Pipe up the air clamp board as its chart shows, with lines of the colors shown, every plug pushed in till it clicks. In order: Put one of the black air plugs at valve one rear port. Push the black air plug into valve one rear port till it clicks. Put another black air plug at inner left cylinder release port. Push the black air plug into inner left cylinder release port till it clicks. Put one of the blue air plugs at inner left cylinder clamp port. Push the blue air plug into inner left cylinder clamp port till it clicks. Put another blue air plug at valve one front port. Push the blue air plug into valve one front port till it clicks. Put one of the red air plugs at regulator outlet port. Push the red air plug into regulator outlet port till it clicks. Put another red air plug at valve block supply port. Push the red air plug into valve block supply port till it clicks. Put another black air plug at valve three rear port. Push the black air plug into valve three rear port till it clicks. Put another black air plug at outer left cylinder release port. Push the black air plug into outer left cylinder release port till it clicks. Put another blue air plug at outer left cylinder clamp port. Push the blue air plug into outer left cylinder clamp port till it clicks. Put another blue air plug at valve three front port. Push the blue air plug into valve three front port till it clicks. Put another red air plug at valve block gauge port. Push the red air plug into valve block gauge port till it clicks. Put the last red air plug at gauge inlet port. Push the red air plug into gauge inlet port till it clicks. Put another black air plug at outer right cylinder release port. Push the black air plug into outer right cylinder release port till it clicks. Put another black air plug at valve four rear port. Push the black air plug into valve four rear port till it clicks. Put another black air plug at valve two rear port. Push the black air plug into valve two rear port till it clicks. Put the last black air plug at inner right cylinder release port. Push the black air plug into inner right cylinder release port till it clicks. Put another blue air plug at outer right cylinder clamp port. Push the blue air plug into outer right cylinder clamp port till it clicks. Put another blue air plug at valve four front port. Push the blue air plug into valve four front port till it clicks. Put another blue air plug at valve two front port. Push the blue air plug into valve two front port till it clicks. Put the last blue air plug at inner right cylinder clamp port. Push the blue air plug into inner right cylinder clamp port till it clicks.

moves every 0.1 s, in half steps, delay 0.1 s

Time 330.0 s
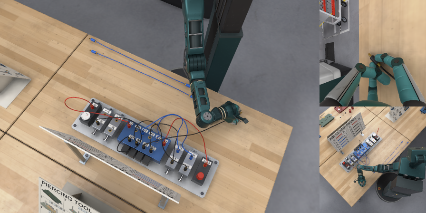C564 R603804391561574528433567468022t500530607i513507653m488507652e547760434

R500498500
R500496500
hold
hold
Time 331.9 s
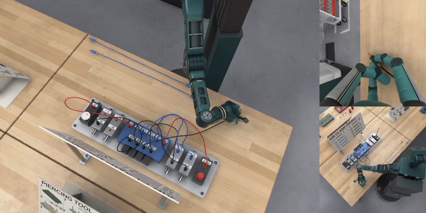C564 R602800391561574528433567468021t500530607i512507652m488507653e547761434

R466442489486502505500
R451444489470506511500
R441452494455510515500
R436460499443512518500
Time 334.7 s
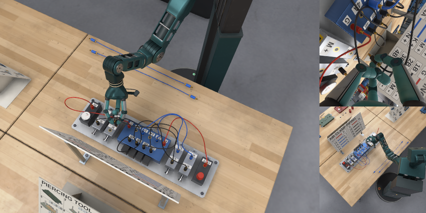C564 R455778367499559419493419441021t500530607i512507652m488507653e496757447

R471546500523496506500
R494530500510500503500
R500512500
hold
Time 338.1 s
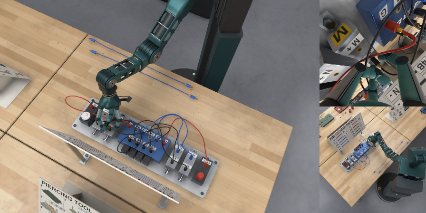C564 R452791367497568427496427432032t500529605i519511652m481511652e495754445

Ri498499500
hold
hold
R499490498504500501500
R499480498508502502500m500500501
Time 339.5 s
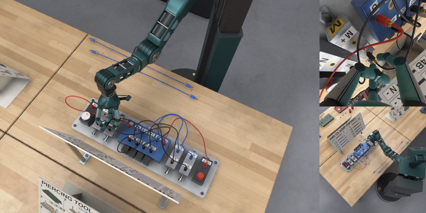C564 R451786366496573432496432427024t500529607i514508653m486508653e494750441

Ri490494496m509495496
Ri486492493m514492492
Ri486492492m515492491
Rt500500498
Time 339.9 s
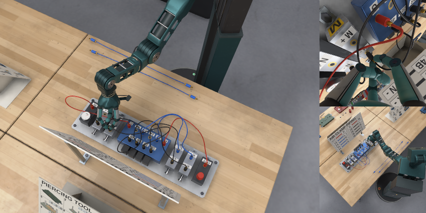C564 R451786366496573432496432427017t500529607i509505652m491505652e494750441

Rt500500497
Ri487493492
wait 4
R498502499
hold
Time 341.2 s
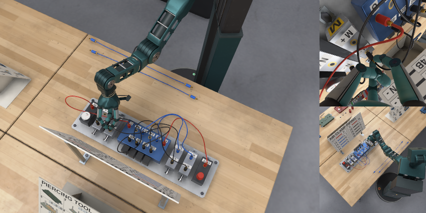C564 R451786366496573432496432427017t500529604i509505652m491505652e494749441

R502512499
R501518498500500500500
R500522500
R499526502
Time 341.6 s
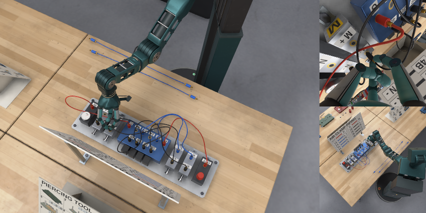C564 R451787365495572431496431428017t500529604i509505652m491505652e494750441

R502528501
R502526501
hold
Rt500499499
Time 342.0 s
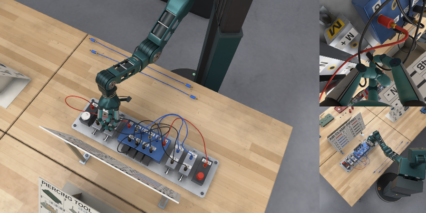C564 R451788366495572431496431428017t500529604i509505652m491505652e495751441

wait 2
R502512501t500500501
R502506501
R500500500t500501502
R502496501
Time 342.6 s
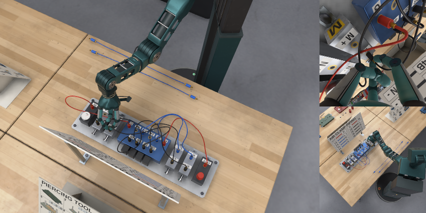C564 R451788366496573431496431428016t500529604i509505652m491505652e495750441

R502494501
hold
hold
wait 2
R500496500t500500499i508504499m492504499
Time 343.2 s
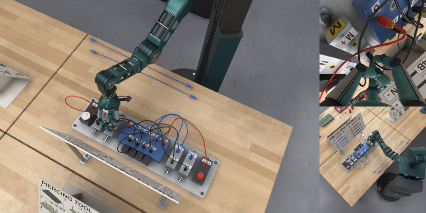C564 R452788366496573432496432427017t500529605i509505652m491505652e495750441

hold
Rt500500501i508504499m492504499
Ri508504501m492504501
Rt500500502i503502502m497502502
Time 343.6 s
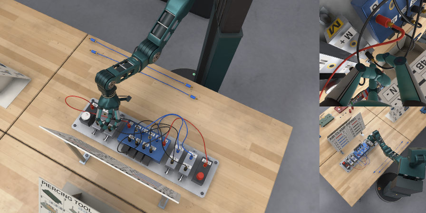C564 R452787366496573432496432427030t500530605i518510651m483510651e494750441

R500502500i500500501m500500501
Ri498499501m501499501
hold
hold
R502488509498500501500
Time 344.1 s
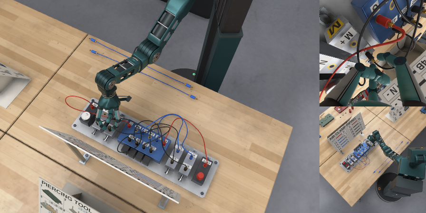C564 R452787366496573432496432427030t500530607i518510653m482510652e494750441

R501474519493500504500
R500464529483500510500
R501454535475498516500
R494436552472494528500
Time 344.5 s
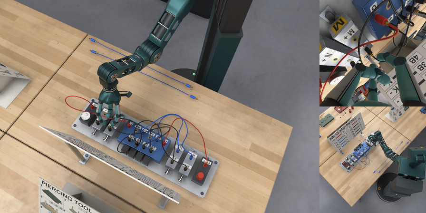C564 R452779371491564424501424435030t500530607i517510653m482510652e497758447

R486422567472490540500
R476428587486484550500
R466444603506482555500
R461474612525482552500
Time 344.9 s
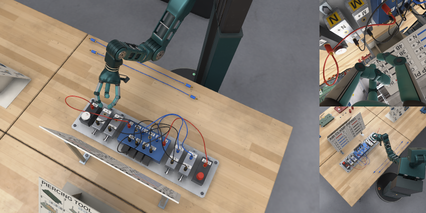C564 R447764388480552417534424445030t500530607i517510653m482510652e500767458

R460500617541482548500
R462520616550484543500
R464534617558486539500
R466542615561488533500
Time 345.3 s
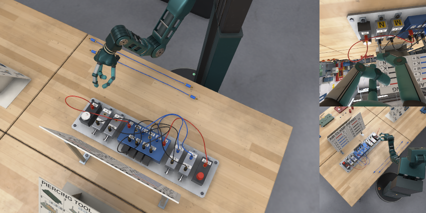C564 R438768414470569434561461431030t500530607i517510653m482510652e501771465

R467546613564490530500
R470550610565492528500
R469554612565492526500
R471556612566490522500
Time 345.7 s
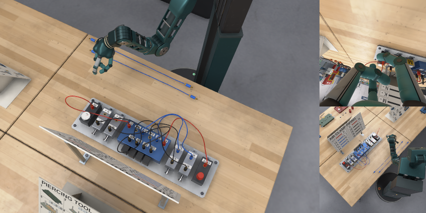C564 R432778438458585468570507429030t500529607i517510653m482510652e508776472

R474556611565490520500
R476556612565490520500
R476556610563490519500
R479556606561490519500
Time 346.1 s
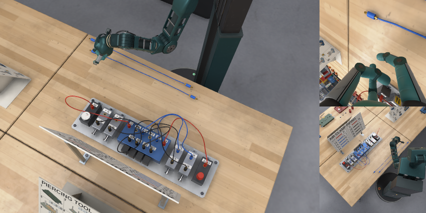C564 R426790463447585504571547447030t500530607i517510653m482510652e518781481

R484550595555490517500
R489538572542490512500
R494526544527494507500
R497514520514496504500
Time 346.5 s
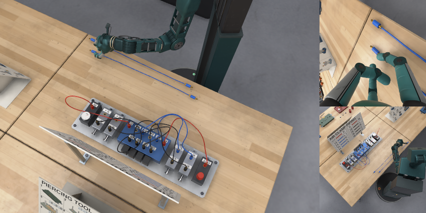C564 R423797479439575525569566469030t500529607i517510653m482510652e527784487

hold
hold
hold
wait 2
R496506501500504500500
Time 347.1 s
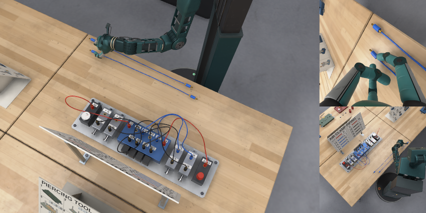C564 R423798480438574526569567471030t500529607i517510653m482510652e528784488

R489512503500506500500
R482520505500508500500
R477526508499510502500
R481524507
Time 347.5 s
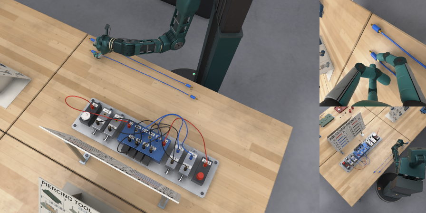C564 R420801481440574529567567468030t500530607i517510653m482510652e525783486

R486516505500502500500
R495510503
hold
Rm500500501
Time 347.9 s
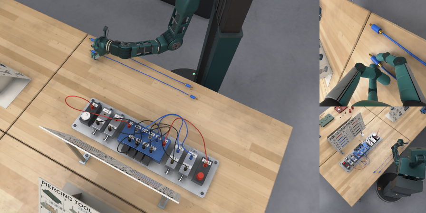C564 R418804482440574530566567467029t500529607i517510652m483510652e524783486

hold
Ri502501501
Rm498501502
Ri492496501m508496501
Ri488493496m512493495
Ri490494496m510494495
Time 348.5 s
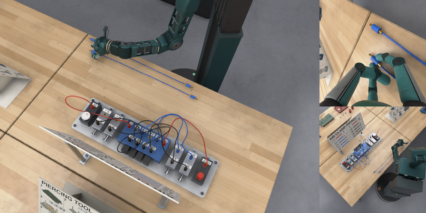C564 R418804482440574530566567467023t500529607i513507653m488507653e524783486

Ri493497497m508497496
Ri494498497m507497496
Ri494498497m507497497
Ri494498498m507497497
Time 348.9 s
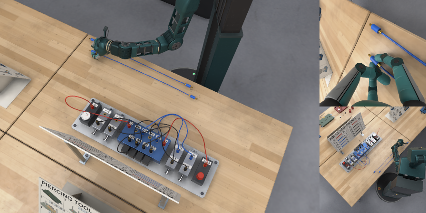C564 R418804482440574530566567467022t500529607i513507652m488507653e524783486

hold
hold
hold
R499500502
R499498502
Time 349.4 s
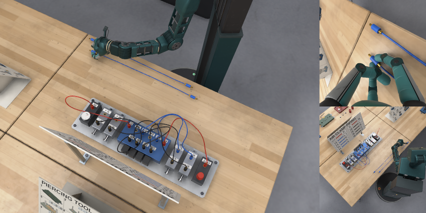C564 R418804482440574530566567467023t500530607i513507653m487507653e524783486

hold
R500498500
hold
hold
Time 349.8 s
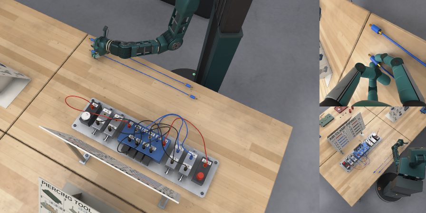C564 R418804482440574530566567467023t500530607i513508653m488507653e524783486

hold
Rt500500499
R500498500
hold
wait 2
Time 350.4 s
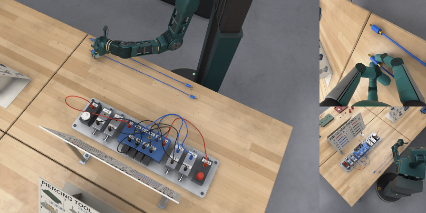C564 R418803482440574530566567467023t500530606i513508653m488507653e524783486

hold
hold
Rt500500501i484491491m515491491
Rt500500499
hold
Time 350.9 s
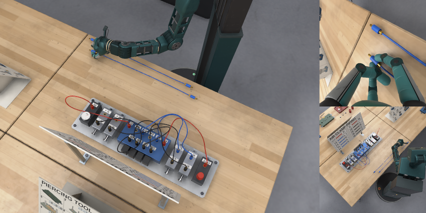C564 R418803482440574530566567467022t500529606i512507653m488507653e524783486

hold
Rt500500501m515491491
hold
hold
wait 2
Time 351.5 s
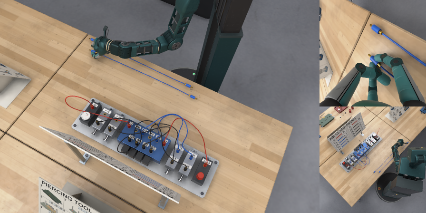C564 R418803482440574530566567467022t500529606i512507653m488507653e524783486

hold
R502486499
R507470496
R513452489498500499500
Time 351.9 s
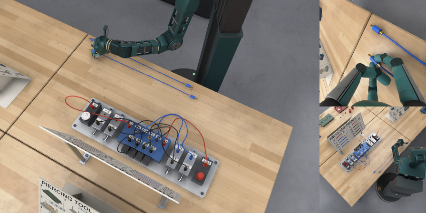C564 R419800482440574530566567467022t500530606i512507653m488507653e524783486

R517440476495500496500
R516430450485502488500
R512428425474504481500
R506434404466504474500
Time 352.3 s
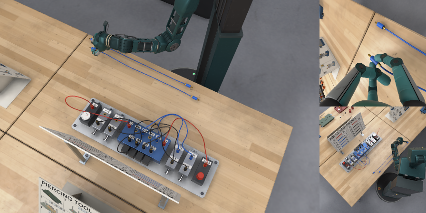C564 R422786472446581522570558459022t500530606i512507653m488507653e516781480

R500444394461504469500
R497448389458504466500
R497452389458504464500
R497456389458504464500
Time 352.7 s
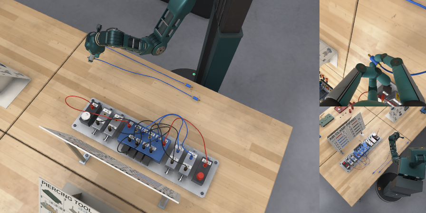C564 R423776448468595497579525444022t500529606i512507653m488507653e497769466

R498460387458504464500
R500464388456506463500
R504466387457508461500
R508472388457510459500
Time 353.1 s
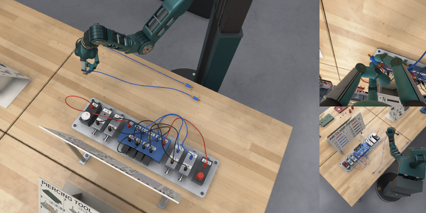C564 R424768423493595469578485439022t500530606i512507653m488507653e484754457

R512478387458512455500
R522490390459516452500
R533504395464520451500
R548530409471526448500
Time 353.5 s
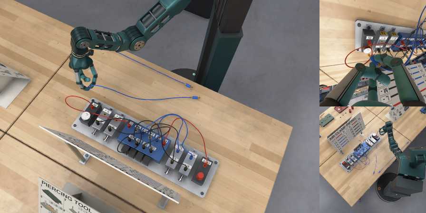C564 R429765398519580443558444441021t500529606i512507653m488507653e477742452

R559556429481530449500
R556578453491528458500
R546588475498522470500
R527572491500514484500
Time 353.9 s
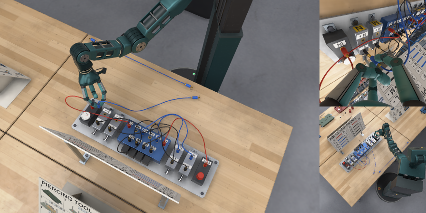C564 R441779387529567432527426438022t500530606i512507653m488507653e481746452

R511548499
R502522501
hold
R500500500
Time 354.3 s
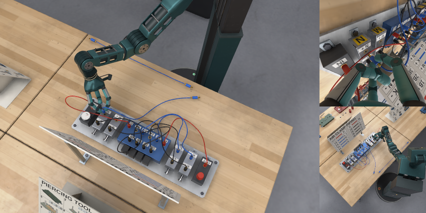C564 R442785386529567431523425438022t500530606i512507653m488507653e482748452

hold
hold
hold
R500506500501496498500
R498512499502494494500
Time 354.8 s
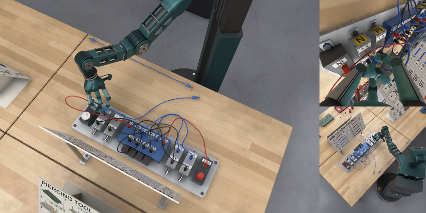C564 R443785386529567431523425438022t500529606i512507653m488507653e482748452

R498512501
R499512502
R502512501
R500510500
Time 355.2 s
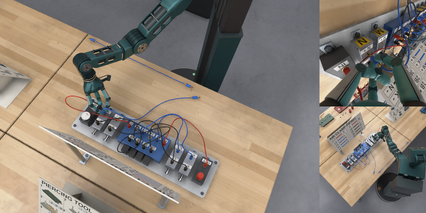C564 R442788386533566433523425438022t500530606i512507653m488507653e481747452

R500506500
hold
hold
hold
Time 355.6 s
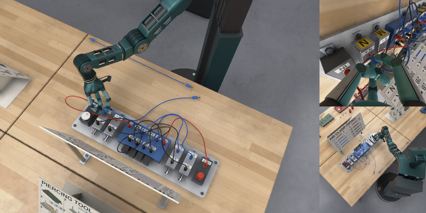C564 R442789386533566433523425438021t500529606i512507653m488507652e481747452

R500506500
R500510500
R500512500
R500512500
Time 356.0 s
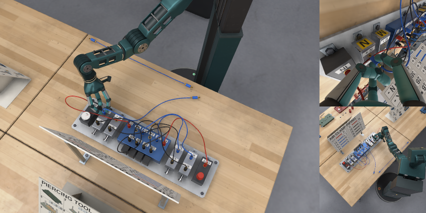C564 R442790386533566432523425438022t500530606i512507653m488507652e481747452

R500510500502500501500
hold
hold
hold
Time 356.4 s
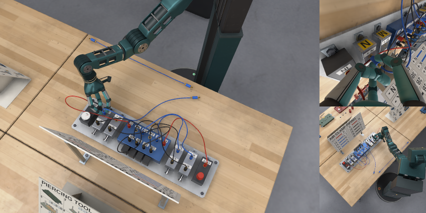C564 R442790387532566433523425438021t500529606i512507653m488507652e481747452

Ri504502500m497502499
Rt500500498i507504500m493504499
Ri509505500m493504499
R501502498i506503500m492505500
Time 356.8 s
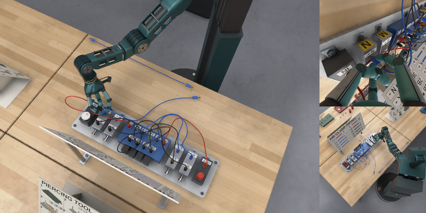C564 R442791386533567433523426437030t500529604i518510653m483510651e481747452

Ri501500500m498501501
Rt500500501i497498500m501499501
Rm503498501
Rt500500502
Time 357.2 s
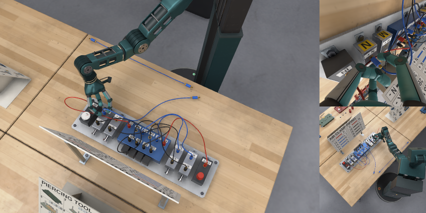C564 R442791386532567433523426437031t500530605i518510653m481511652e481747452

hold
hold
R502490499503502503500
R502478499508504508500
R503474497509506511500
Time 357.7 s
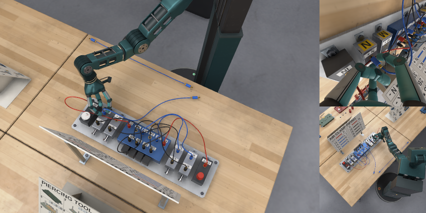C564 R443790386531568434524427436030t500530606i517510653m483510653e482747451

R503476497508506510500
R502486499505504505500
hold
hold
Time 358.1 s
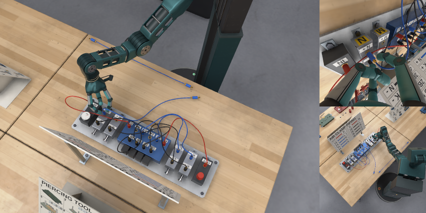C564 R443786386524573436526432431030t500529606i517510653m483510653e484748450

Ri492496500m508495500
Ri489494497m511494497
Ri488493496m512493496
Ri490494496m509495496
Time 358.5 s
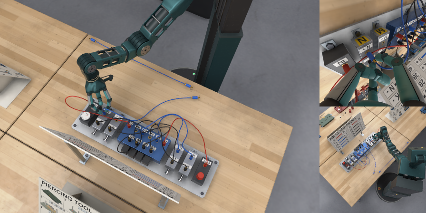C564 R443786386524573436526432432019t500530606i510506652m490506652e484748450

Ri487493494m512493494
Ri487493493m513493494
hold
hold
Rt500500498
Rt500499497
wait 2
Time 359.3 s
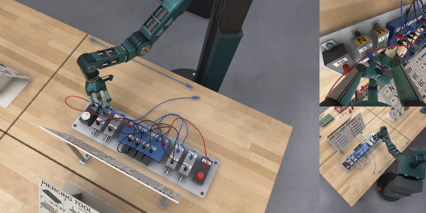C564 R443786386524573436526432432017t500529604i509505652m491505652e484748450

R501502496
R502502494
R502506494
R501510498
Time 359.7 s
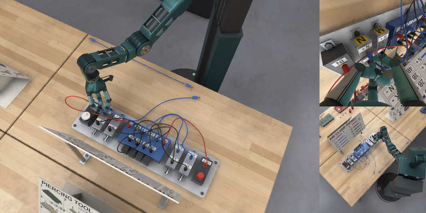C564 R443786385524573436526432432016t500528603i509505652m491505652e484748450

R500516500
R500522500
R500524500
R500526500
